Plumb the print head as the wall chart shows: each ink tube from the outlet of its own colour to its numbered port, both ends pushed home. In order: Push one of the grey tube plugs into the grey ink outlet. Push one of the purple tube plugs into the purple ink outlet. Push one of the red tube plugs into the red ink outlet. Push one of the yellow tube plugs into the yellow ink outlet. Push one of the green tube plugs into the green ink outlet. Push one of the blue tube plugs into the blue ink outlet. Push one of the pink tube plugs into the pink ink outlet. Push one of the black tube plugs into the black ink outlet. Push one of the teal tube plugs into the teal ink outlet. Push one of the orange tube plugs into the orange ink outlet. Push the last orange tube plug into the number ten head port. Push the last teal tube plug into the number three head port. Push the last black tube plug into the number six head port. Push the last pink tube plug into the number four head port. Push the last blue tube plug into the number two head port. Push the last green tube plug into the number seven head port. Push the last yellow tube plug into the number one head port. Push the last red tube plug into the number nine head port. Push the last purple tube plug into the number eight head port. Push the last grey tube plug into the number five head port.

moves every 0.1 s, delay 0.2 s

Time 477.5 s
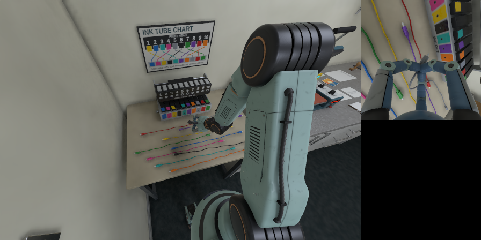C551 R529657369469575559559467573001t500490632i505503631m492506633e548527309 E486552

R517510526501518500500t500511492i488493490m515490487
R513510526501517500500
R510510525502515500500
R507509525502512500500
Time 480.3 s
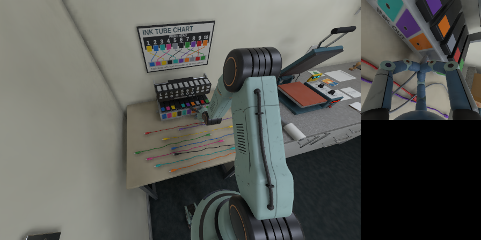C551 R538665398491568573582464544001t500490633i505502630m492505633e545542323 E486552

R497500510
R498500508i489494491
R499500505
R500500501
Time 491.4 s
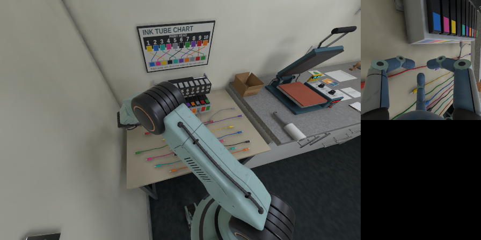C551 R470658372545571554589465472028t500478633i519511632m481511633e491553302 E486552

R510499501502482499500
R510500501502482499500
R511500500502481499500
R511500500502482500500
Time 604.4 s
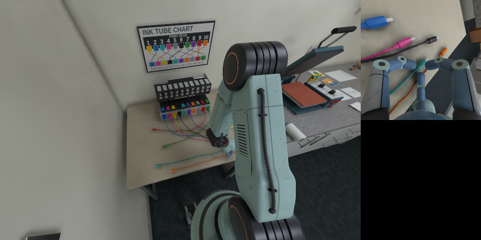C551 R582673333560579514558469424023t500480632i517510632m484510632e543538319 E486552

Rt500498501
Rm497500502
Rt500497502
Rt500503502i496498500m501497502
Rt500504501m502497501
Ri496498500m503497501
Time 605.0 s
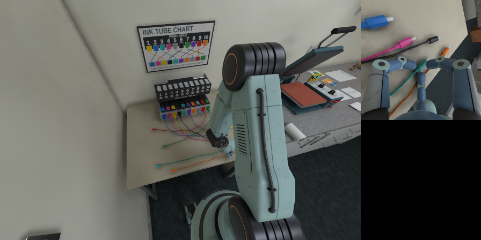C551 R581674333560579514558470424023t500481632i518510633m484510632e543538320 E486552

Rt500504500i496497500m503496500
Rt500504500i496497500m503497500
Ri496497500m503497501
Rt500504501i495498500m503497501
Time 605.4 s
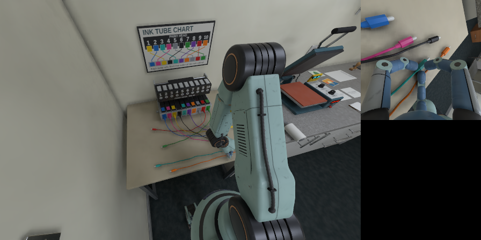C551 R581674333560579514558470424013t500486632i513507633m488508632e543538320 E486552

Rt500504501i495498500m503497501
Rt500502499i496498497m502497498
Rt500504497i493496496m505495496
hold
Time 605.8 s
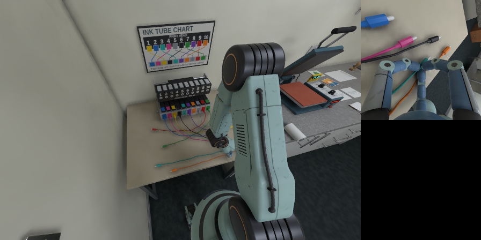C551 R581674333560579514558469424007t500489633i510506633m491507633e543539320 E486552

Rt500505497
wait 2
R501499500
R501496500
R500493500
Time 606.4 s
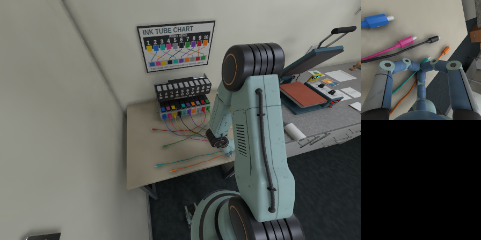C551 R581674333560579514558469425004t500489633i507504631m491507633e543538320 E486552

R499489500t500505496i496498497m506495495
R500485500t500505496i496498497m507495495
R500483500i495497497
R500483500t500506496i495497497m508494494
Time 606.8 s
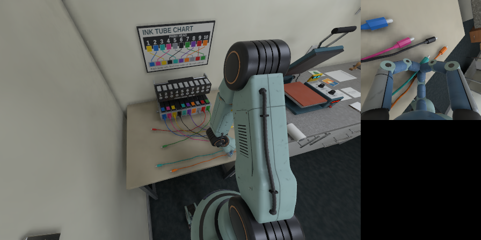C551 R581670333560579514558469425001t500490632i505503630m492506633e544534316 E486552

R500485500i494497496m509494493
R500491500t500507495i494496495m510493492
hold
hold
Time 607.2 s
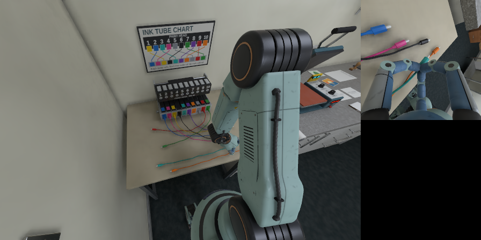C551 R581663333560579514558469425001t500490633i505503630m492506633e544529310 E486552

hold
R498492502500499500500
R493483505500497500500
R486483510500493500500
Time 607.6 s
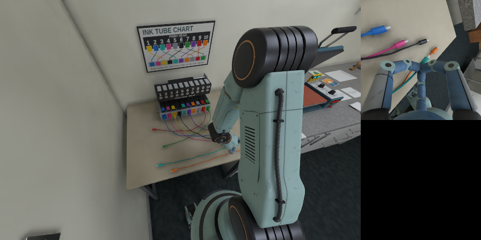C551 R581662333560579514558469425001t500490633i505503630m492506633e544528308 E486552

R480486515500489499500
R476491517500486499500
R475496518501483499500
R475499518501482499500
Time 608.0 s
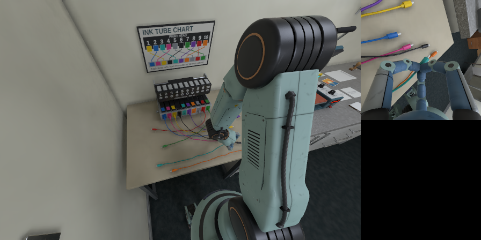C551 R573655339558578523569469435001t500490633i505503630m492506633e541523302 E486552

R474501518501482499500t500508494i492496494m511492491
R474502518501482499500t500508495i493496495m510493492
R474502518501481499500t500508494i492496494m511492491
R475502517501482500500t500509494i491495493m512492490
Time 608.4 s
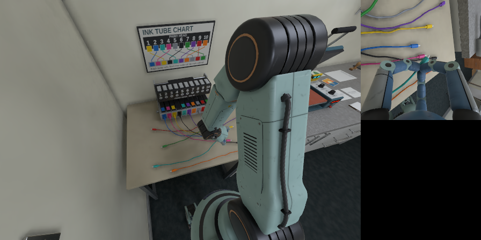C551 R561656348551577539583468455001t500490633i505503630m492506633e536524302 E486552

R475503517501482500500t500511493i490494492m514491489
R475504517501482500500t500511492i489494491m514490488
R474503518501481500500t500510493i490494492m513491489
R474503518501481500500t500511492i489493491m515490487
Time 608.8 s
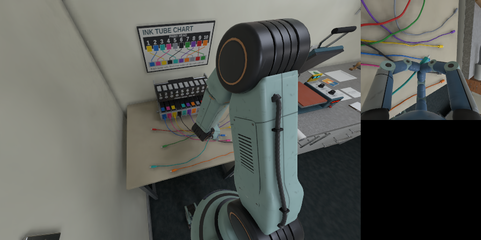C551 R551657355541576551591467476001t500491633i505503630m492506633e533526304 E486552

R475504517501482500500
R475505517501482500500
R475504517502482500500
R475504517502482500500
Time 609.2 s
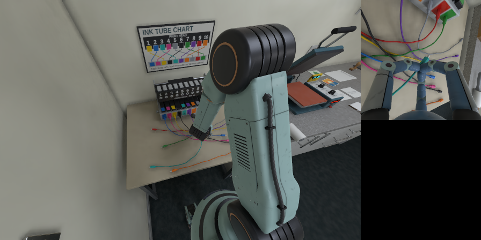C551 R538659364523575562594466505001t500491633i505503631m492506633e531528306 E486552

R475505517501482500500
R475505518501481500500
R477506518501481501500
R479505519501483501500
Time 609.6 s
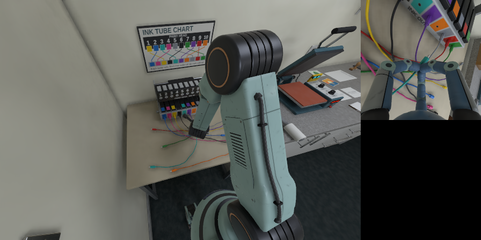C551 R528660371508573567590465527001t500491633i505503631m492506633e530531310 E486552

R480505519501485501500
R482506519501488501500
R484506520501491501500
R489505518501495500500
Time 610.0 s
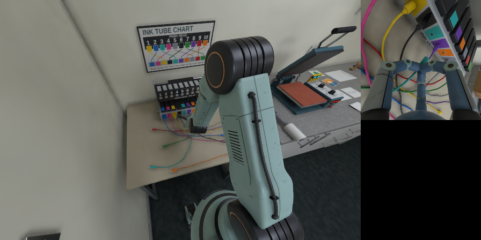C551 R518663379491572568581465547001t500491633i505503631m492506633e531535314 E486552

R494504513t500510493i490494492m513491489
R497502507t500509494i492495494m512492491
Rm511492491
hold
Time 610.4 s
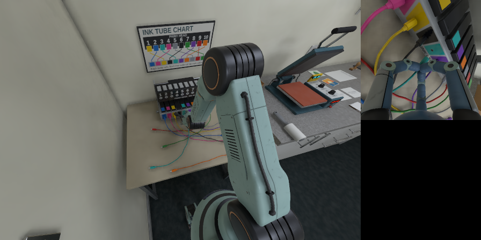C551 R513665386487572568578465552001t500491633i505503631m492506633e530538317 E486552

hold
R500500501
hold
hold
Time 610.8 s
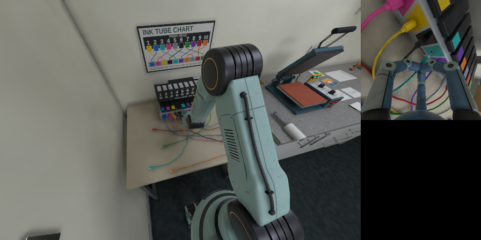C551 R513665386487572568578465552001t500491633i505503631m492506634e530539317 E486552

hold
R499500501
R498500502
R498501503
R499501504
R499500505
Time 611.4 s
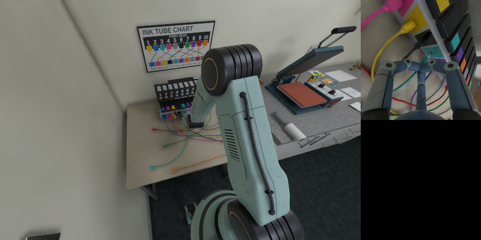C551 R513665387487572569578465552001t500491633i505503631m492506634e530539317 E486552

R499500506
R498500508
R498500508
R497499509t500510493i491495493m513491489
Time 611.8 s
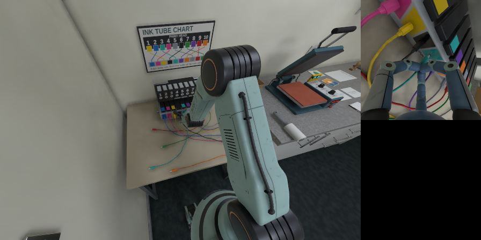C551 R512665389487572568578465552001t500491633i505503631m492506634e530540318 E486552

R497500511t500511492i490494491m514491488
R497499512t500512491i488493490m516490486
R497499513
hold
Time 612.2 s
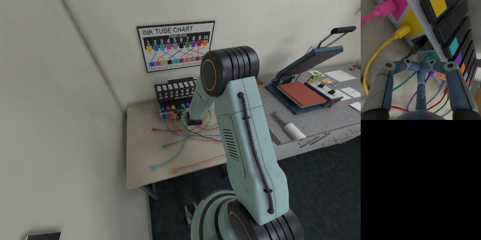C551 R511665392487572568578465552001t500490633i504503631m492506634e530540319 E486552

hold
R498500506
R499500502
R500500499
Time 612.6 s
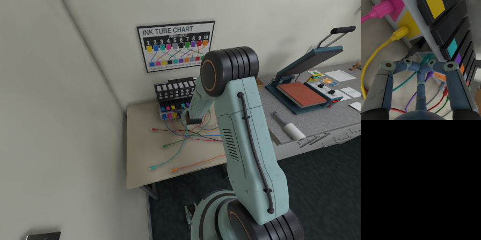C551 R511665392487572568578465552001t500490633i504503630m491506634e530540319 E486552

R500500498
R500500498
Rt500509494i492495494m512492490
R501500498t500510493i491494493m513491489
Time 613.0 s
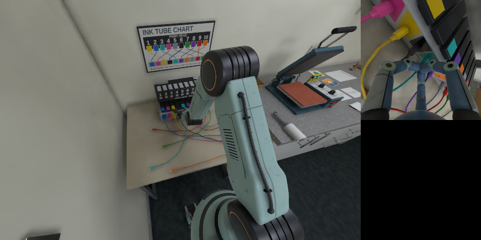C551 R512665391487572568578465552000t500491633i504503631m492506634e530540318 E486552

Rt500511492i489494491m514490487
Rt500512491i488493490m516489486
hold
hold
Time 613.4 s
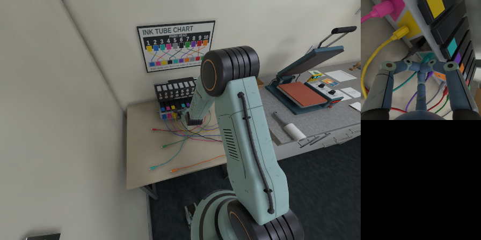C551 R512665391487572569578465551000t500491634i505503631m492506634e530540318 E486552

Rt500511492i489494491m514490487
Rt500504495i497498495m507494492
Rt500497498i505503500m498499497
Rt500494499i508504501m495501498
Rt500494500m494501499
Rt500494501i505503502m494502501
Rm496502501
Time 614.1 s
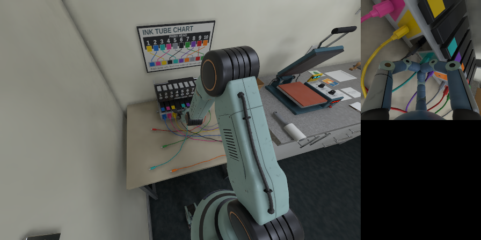C551 R512665391487572568578465551007t500488632i509505631m490506632e530540318 E486552

Rt500497501
hold
hold
R500493496t500496501i502501500m497502501
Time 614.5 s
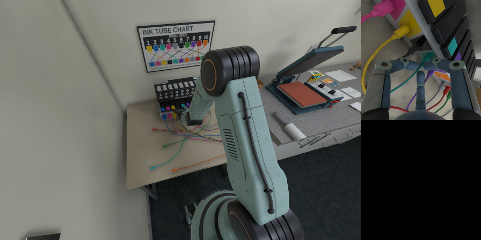C551 R512665391487572568578465551014t500485632i513507633m486507632e530540318 E486552

R502484493t500491501i505503500m493504501
R506475495500501500500t500491501i505503500
R512469501500502500500t500495500i505503500m497502500
R519467513499506500500t500500499
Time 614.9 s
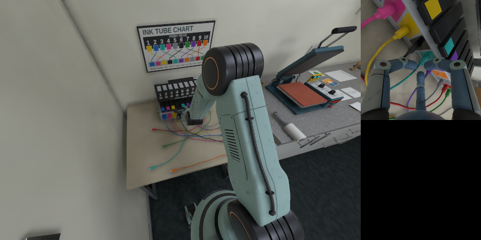C551 R513658389487572569579465551026t500477633i516509633m481510633e532535314 E486552

R525468524499511500500
R527470530499514500500t500502500
R527474530499516500500
R533478521499517500500
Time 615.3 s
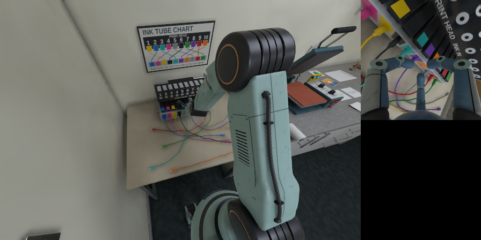C551 R522646396495572569584466542029t500477632i519511633m480511633e537528308 E486552

R541482510499518500500
R544490494499518499500
R543499479499518499500
R540505468499519500500
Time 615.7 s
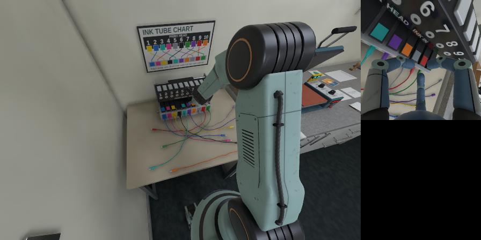C551 R540637402514574566593467517028t500478633i519511633m480511633e541526306 E486552

R538509463498519500500
R534511462498518500500
R532513460499518500500
R530514458499519500500
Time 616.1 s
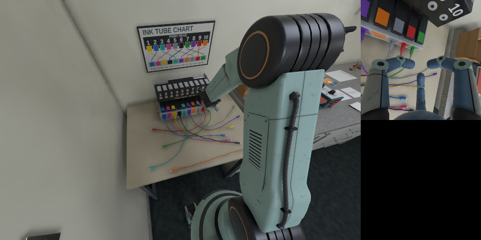C551 R557640387530575558594468493028t500478633i519511633m480511633e544522302 E486552

R529514458498519500500
R528515458498518500500
R528515457499518500500
R528516457499519501500
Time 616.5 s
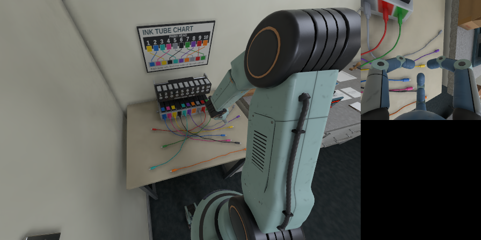C551 R569645371543576548590468471028t500478633i519511633m480511633e546521300 E486552

R528517458499519501500
R528517459499518500500
R527518459499518500500
R526518461499516501500
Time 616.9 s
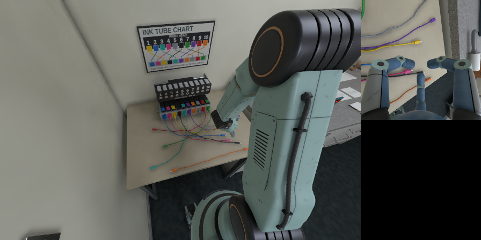C551 R581652352553578534579469447028t500478633i519511633m480511633e549523302 E486552

R524518466499514501500
R521518472499510500500
R517517477499506500500
R512515485499504500500
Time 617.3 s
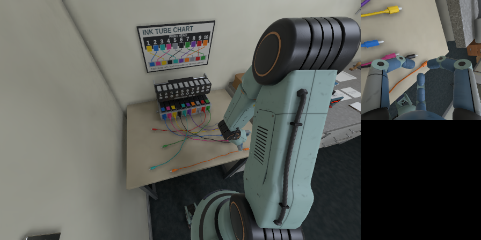C551 R593660336558579521566470431028t500478633i519511633m480511633e554527308 E486552

R508513491
R504508497
R502503499500500500500
hold
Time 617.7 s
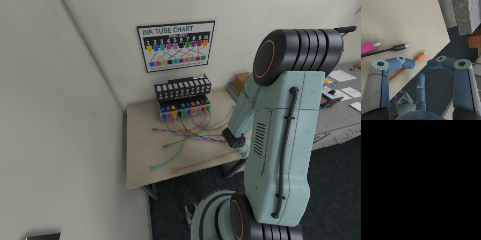C551 R597666330559579517563469428028t500478633i519511633m480511633e557531313 E486552

hold
R500500500
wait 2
R505504503500502500500t500501499i498499499m502499499
R510508506500504500500t500503498i495497497m505497497
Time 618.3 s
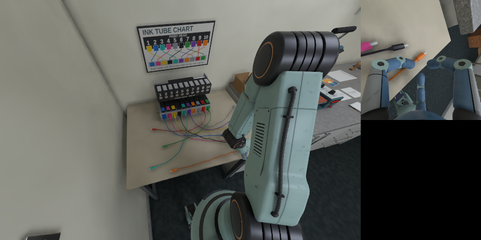C551 R598666330559579517563469428028t500478633i519511633m480511633e557531313 E486552

R510511506500504500500t500501499i498499499m503499499
R507512504500504500500t500503499i496498498m505498498
R504512502500503500500t500499501i502501501m499501501
R501510500
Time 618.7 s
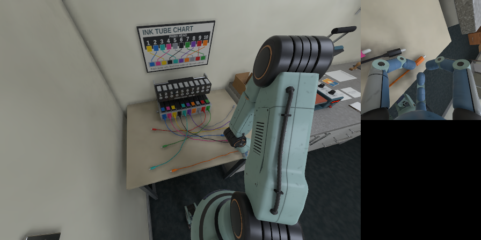C551 R602671332560579514558469425022t500480631i516509631m484509631e560536317 E486552

R500508500t500499501i502501502
R500505500
R500504500m499500501
Rt500498501m498500501
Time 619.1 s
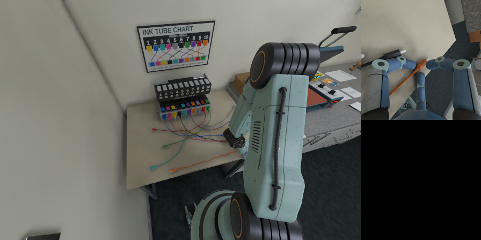C551 R602674332560579514557469424023t500481632i518510633m484511632e561538320 E486552

Rt500498502
Rt500497502
Rt500503502i496497500m502497501
Rt500504501m503497501
Ri496497500
Rt500504500i495498500m504496500
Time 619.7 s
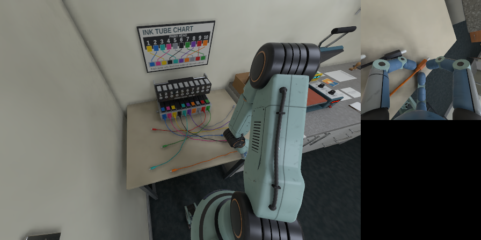C551 R602674332560579514557470424021t500482632i516509633m484511633e561538320 E486552

Rt500504501i495498500m504496500
Ri495498500m504496500
Rt500504501i495497500m504496500
Rt500501499i497498498m502497498
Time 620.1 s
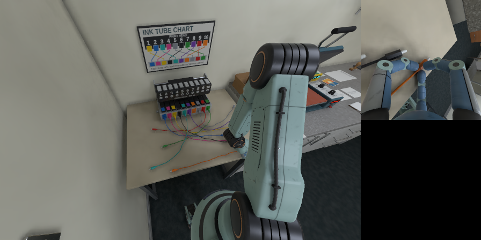C551 R602674332560579513557470424008t500488633i511506633m490507633e561539320 E486552

Rt500503497i495497496m504496496
hold
hold
Ri497498499
hold
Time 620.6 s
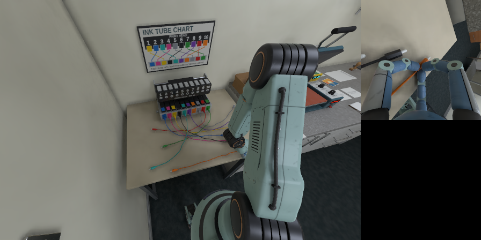C551 R602674332560579513557469424006t500488632i509505631m491507632e560539320 E486552

R501501500
R501499500
R501496500
R501492500t500503498m504497497
R500489500t500504497i498499499m505496496
R500485500t500505497i497499499m506496496
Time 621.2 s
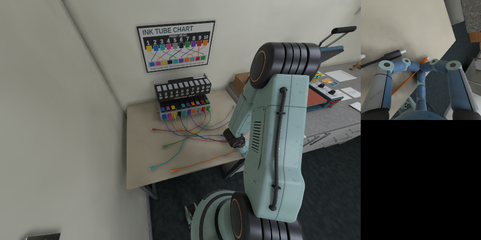C551 R602672332560579513557469424004t500489632i507504631m491506632e560537318 E486552

R500483500t500506497m506495496
R500483500i496498498m507494495
R500485500t500506496m507493494
R500491500t500506496i493496495m508494493
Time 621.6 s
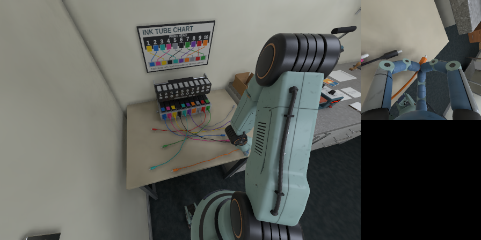C551 R602665332560579513557469424002t500490632i506504631m492506632e559531312 E486552

Rt500507496m509493493
hold
Ri493496495
R500498500
